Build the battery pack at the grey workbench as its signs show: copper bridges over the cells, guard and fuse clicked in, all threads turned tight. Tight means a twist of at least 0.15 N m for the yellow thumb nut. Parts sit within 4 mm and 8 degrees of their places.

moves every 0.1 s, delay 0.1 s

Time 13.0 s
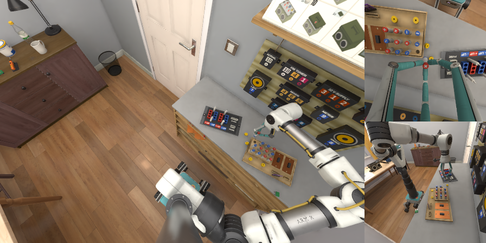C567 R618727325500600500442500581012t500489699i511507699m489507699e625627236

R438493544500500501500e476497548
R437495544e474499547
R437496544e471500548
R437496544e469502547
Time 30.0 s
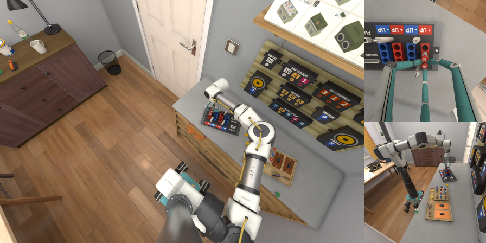C567 R553750378501600501435500576017t500484699i511506700m486507699e579649293

Ri504502500m499501500
R499492499i503502500m499501500
R498479499m499501500
R503465495500498500500t500498501i502501500m498502500
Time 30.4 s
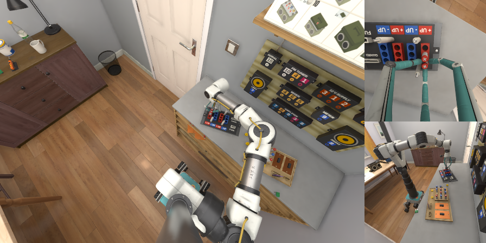C567 R553748378501600501435500576022t500483699i516509700m485508699e579648293

R512455488500495500500e516470487
R525458476500492500500i501501500
R539469463500489500500t500499500
R549483454499487500500
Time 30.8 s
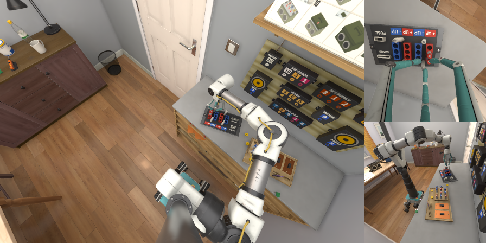C567 R558737374501600502431500573026t500481700i517510700m483510700e584640289

R554493449499486500500e555485456
R556498448499486500500e553489453
R556500447499486500500e549492453
R555501447499486500500e546495451
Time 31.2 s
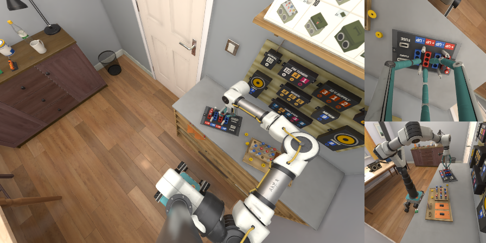C567 R577734357501600502420500560027t500480700i517510700m483510700e604634272

R555502447499486500500e543497449
R555502448499486500500e540499447
R555501448499486500500e537501446
R555502447499486500500e534502444
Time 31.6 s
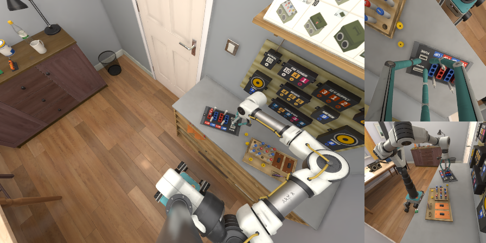C567 R595735341500600501412500547027t500480700i517510700m483510700e617632256

R556501447499486500500e531504443
R556501448499486499500e527504443
R556501448499486499500e524506443
R555501448499486500500e521508443
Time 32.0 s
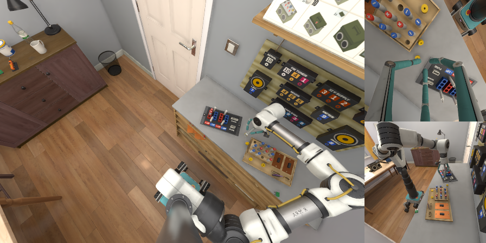C567 R613736324500600501406500533027t500480700i517510700m483510700e626633238

R555501447499486500500e518509444
R554504448499486500500e515511446
R553506450499486500500e512512448
R546512457500487500500e509513458
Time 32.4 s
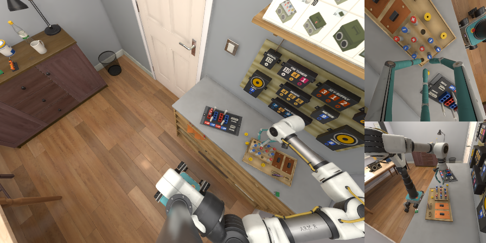C567 R630737308500600500402500518027t500480700i517510700m483510700e631636220

R535518467500489499500
R522519479500493499500
R510513488
R504506495
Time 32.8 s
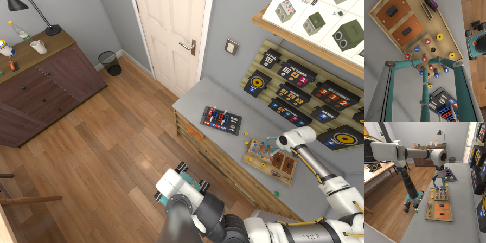C567 R639743300500600500400500509027t500480700i517510700m483510700e632639213

hold
hold
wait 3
R498498501
hold
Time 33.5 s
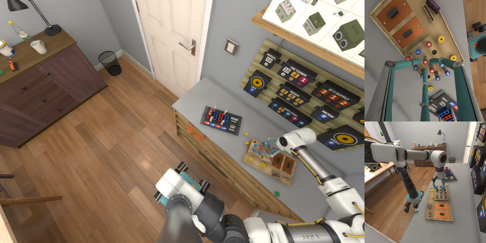C567 R640744300500600500400500508027t500480700i517510700m483510700e633640213

hold
hold
hold
R498507500
R497515500
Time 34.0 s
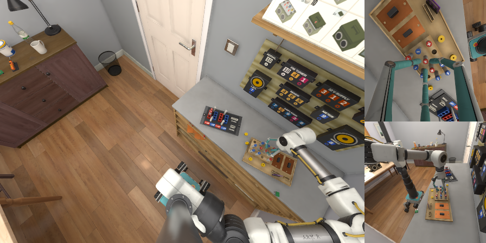C567 R640744300500600500400500508027t500480700i517510700m483510700e633640213

R497521500
R498520500
R499513500
hold
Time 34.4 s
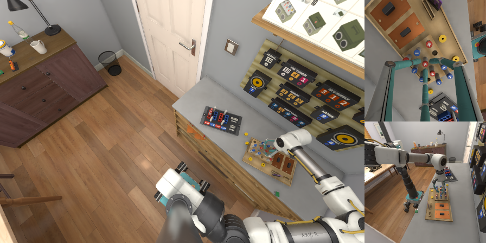C567 R639750300500600500400500508027t500480700i517510700m483510700e633642214

hold
R498500500t500503500i497498500m502498500
Rt500506500i495497500m504497500
Rm504497500
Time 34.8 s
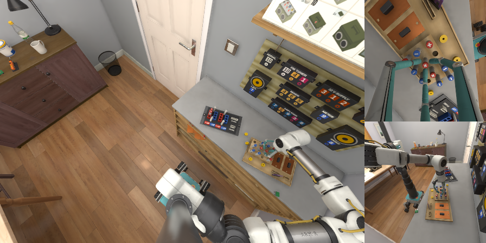C567 R639751300500600500400500508021t500483700i514508700m485508700e633643214

Rt500506500i495497500m504498500
Rt500506500i495497500m504498500
Rt500501500i499500500m505498500
Rt500505498i495496497m505497498
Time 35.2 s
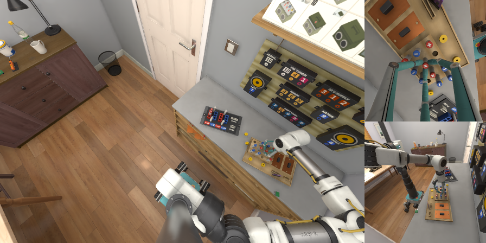C567 R639751300500600500400500508014t500487701i512507701m488507700e633643214

Rt500510496i488492495m510494496
Rt500512496i486491494m512493495
Rt500510496m512493495
hold
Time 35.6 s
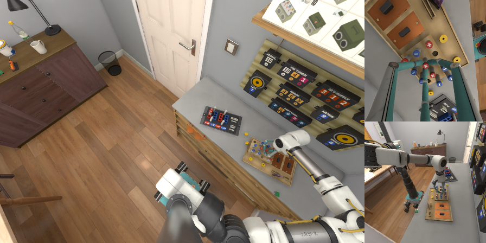C567 R639751300500600500400500508012t500488699i511507700m489506700e633643214

hold
Ri486492495
hold
hold
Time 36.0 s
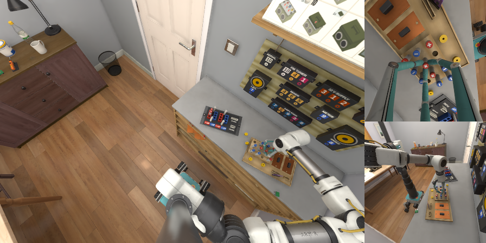C567 R639751300500600500400500508012t500488699i511507700m489506699e633643214

R499493500
R499486500
R499476500e499491496
R498468499e498487495
R498455500e497482493
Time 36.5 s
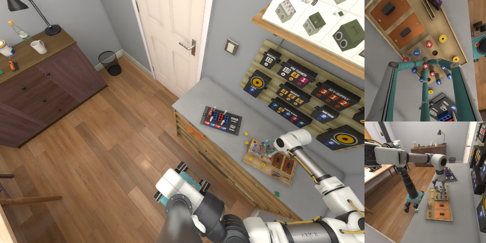C567 R639747300500600500400500508012t500488699i511507700m489506699e633641213

R495446501499499500500e496480493
R484446511499498500500e494477504
R469454522499497501500e493479518
R454468534499496501500e492483533
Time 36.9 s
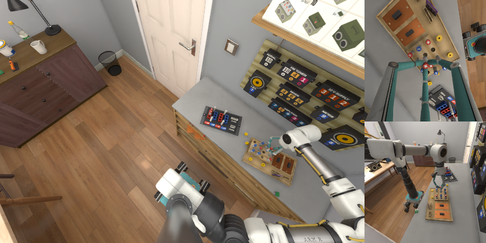C567 R637732302500600500400500507012t500488699i511507700m489506699e631634214

R446481541499496501500e491487540
R442490543499496501500e489490546
R441494544e487492549
R440495544500496501500e485494550
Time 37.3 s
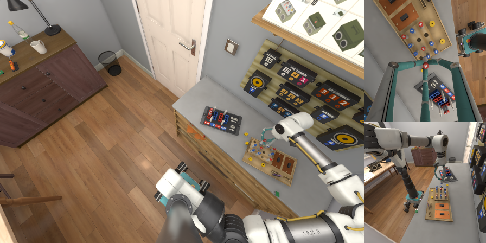C567 R621725314499600499400499503012t500489699i511507700m489506699e628629228

R440496544500496501500e483496550
R440497544500496501500e480497551
R440497544500496501500e477498552
R440497545500496501500e475500551
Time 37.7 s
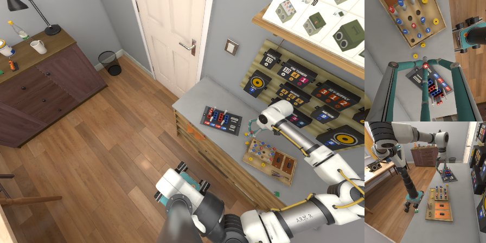C567 R603725327499600498400499499012t500489699i511507700m489506699e622628244

R440496545501496501500e472500551
R440496544500496501500t500508497i486492494m513493494
R440496544500496501500
R440497544500496501500e464506549
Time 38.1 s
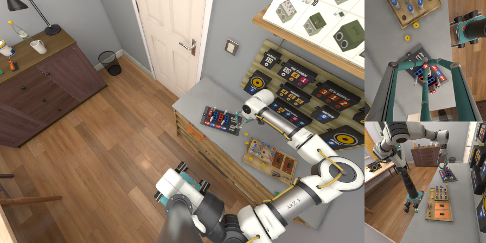C567 R588724340498600498400498495012t500488699i511507700m489506699e615627256

R440497544500496501500e460507549
R440497544501496501500e458508547
R440498544501496501500e456511545
R441503543e453515545
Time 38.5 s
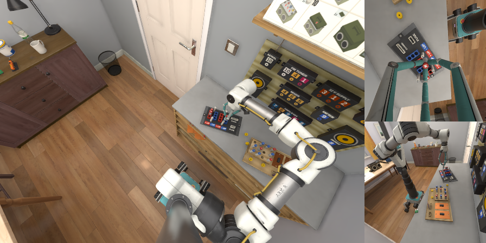C567 R567723355497600498401497490012t500488699i511506699m489506699e600630275

R445512541500497501500e452520542
R458529531500497500500
R473543519
R487547508
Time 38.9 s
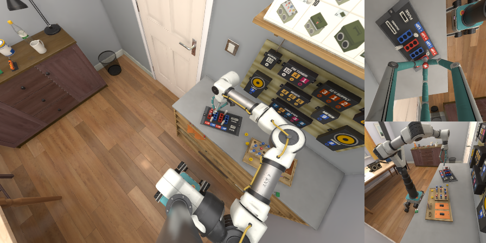C567 R552728367497600497401496487012t500488699i511506699m489506699e587637286

R495541502
R498527500
hold
hold
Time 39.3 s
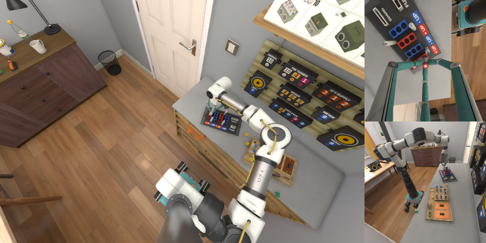C567 R550741368497600497401496486012t500488699i511506699m489506699e587643288

hold
hold
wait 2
R499503499501500500500e500500500
R499507499502500500500
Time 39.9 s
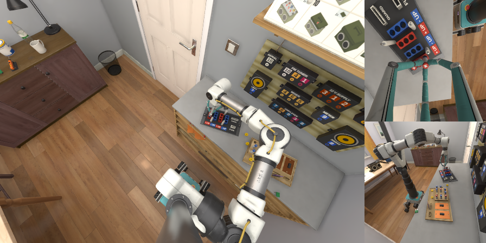C567 R550741368497600498401496486012t500488699i511506699m489506699e587644288

R499510499502500499500
R499511499
R499511499
R498511500
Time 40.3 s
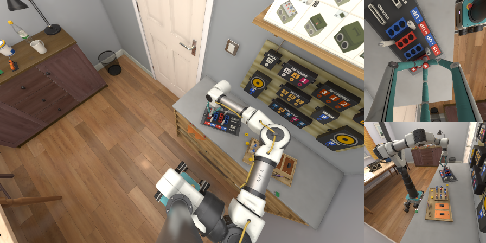C567 R550745369497600499401497486012t500488699i511506699m489506699e587645288

R498512500
R499511500
R499509499
hold
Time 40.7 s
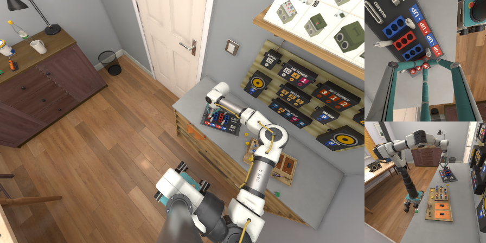C567 R550749369497600499401497486012t500488699i511506699m489506699e587647289

hold
R499500500
hold
hold
hold
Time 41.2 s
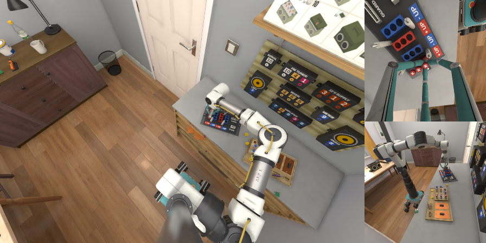C567 R550750369497600499401497486012t500488699i511506699m489506699e587648289

Rt500506499i489495496m509494497
Rt500502500i496498499m503498499
Rt500499500i501500500m500501500
Ri501501500m499501500
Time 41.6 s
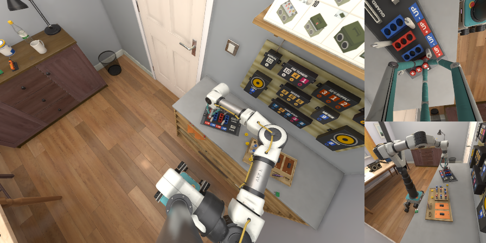C567 R550750369497600499401497486014t500487700i512507700m488507699e587648289

Rt500498500i502501500m499501500
Rt500498500i502501500m498501500
Rt500497500i502501500
Ri502501500m498501500
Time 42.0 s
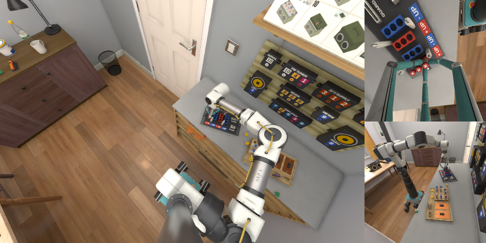C567 R550750369497600499401497486021t500483699i515509700m486508699e587648289

Rt500498500
Rm499501500
R498497500t500499500
R498487499
R499475499t500498500i502501500m498501500
R505462494500499500500e507477492
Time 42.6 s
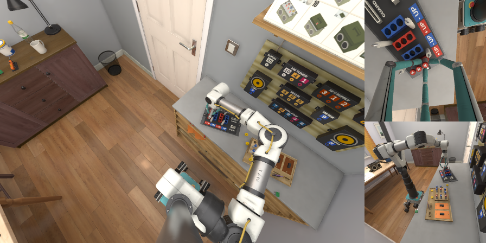C567 R550748369497600499401497486024t500481699i516509700m484509699e588646288

R513456488500497500500e515471484
R527462477500495500500e527472476
R539475467500494500500e537479469
R548487459500493499500e545486461
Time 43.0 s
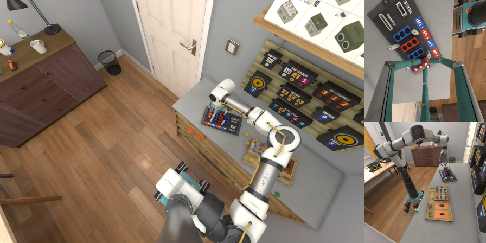C567 R557736363498600500402498482027t500480699i517510700m483510699e595637282

R552495456500493499500e546490457
R553499455500492499500e544495457
R554501455500492499500e542496454
R553502455500492500500e539497453
